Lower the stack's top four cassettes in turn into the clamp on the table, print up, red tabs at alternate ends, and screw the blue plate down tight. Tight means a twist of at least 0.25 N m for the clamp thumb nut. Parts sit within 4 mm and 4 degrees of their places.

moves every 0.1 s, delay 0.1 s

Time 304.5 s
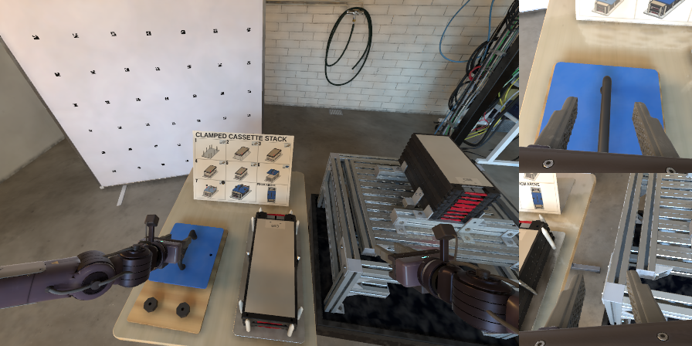C542 R578627321491565576599500511041e627557209 L436655346511568572599501485055e372561265

hold
hold
L501510503
L502522507500500499481
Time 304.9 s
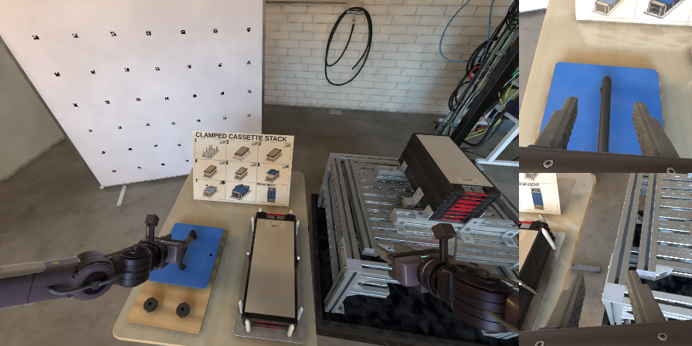C542 R578627321491564576599500511041e627557209 L437656347511568572599501485055e373562267

L503531511
L503534512
L502528509e513518517
L501518504e508514508
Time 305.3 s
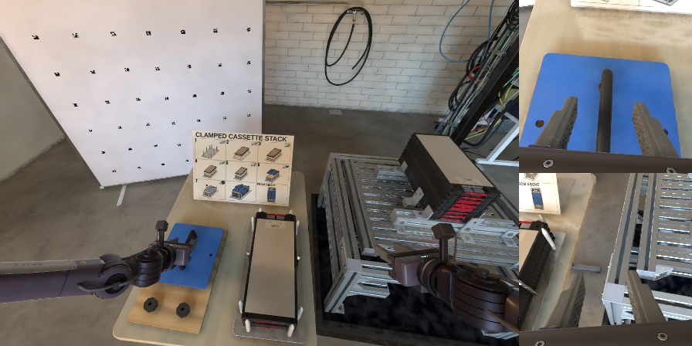C542 R578627321491565576599500511041e627557209 L438670352511568572599500485043e379569276

L500509501
R499499498 L500504500
hold
hold
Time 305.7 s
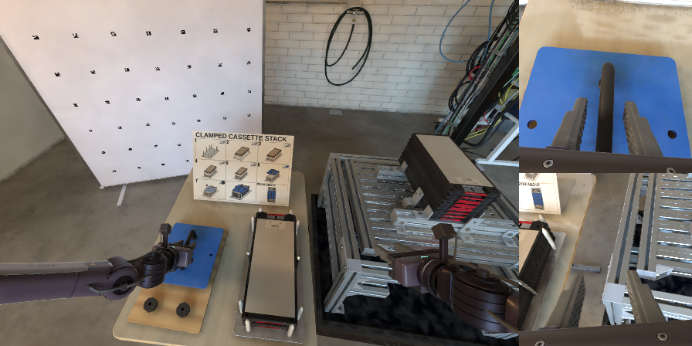C542 R577627321491564576599500511041e627557209 L438673353511568572599500485036e380571277

L500500500500500500464
hold
hold
hold
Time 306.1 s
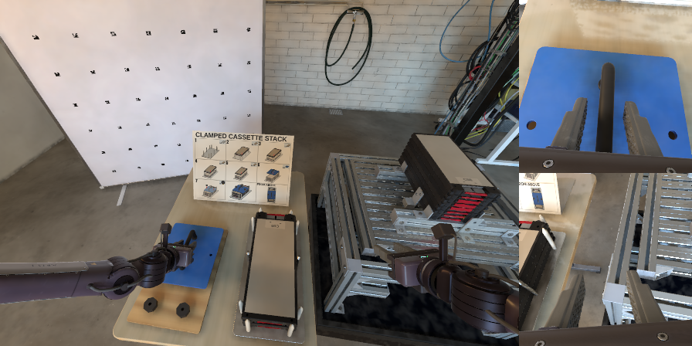C542 R577627321491565576599500511041e627557209 L438673353511568572599500485033e380571277

hold
L499499499
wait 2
L500495499
L501490499
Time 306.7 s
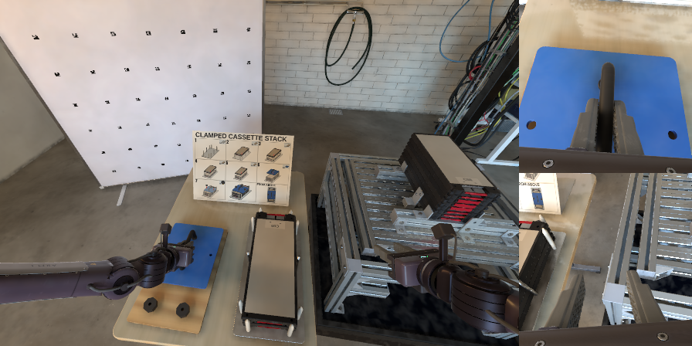C542 R577627321491565576599500511041e627557209 L438673353511568572599500485013e380571277

L505480499500499500500
L510471498
L518462496501499500500
L524457495501498500500
